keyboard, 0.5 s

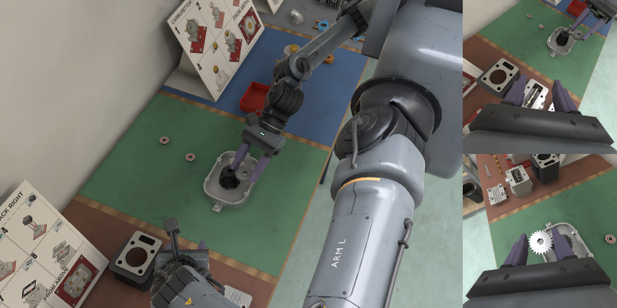R 48 948 695, -46 70 -55, -77 0 64, 49. L -80 885 447, -1 70 71, 100 0 1, 52. Base. Camera 1068, 1 78 62, 100 -1 0

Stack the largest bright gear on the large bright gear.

R> a19 f1 w66 e1 x11
